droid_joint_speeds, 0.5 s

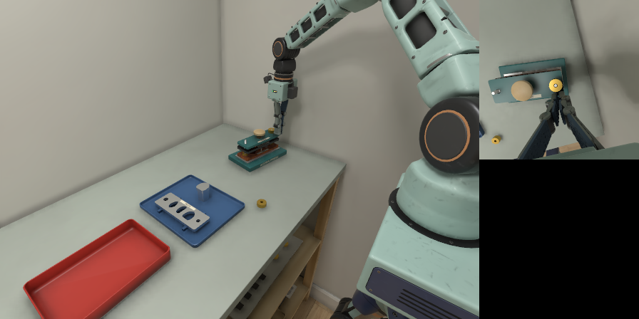R joints 47 50 22 78 -20 55 -18, 519 -331 108, -1 0 -100, -6 -100 0, 3. Torso joints 432. Base. Camera 98 471 514, 51 -68 -52, -80 -61 1

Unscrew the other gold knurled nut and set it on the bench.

[-0.04, 0.06, -0.07, -0.15, 0.06, 0.06, 0.19, 1.00, 0.000, 0.000, 0.000, 0.000]
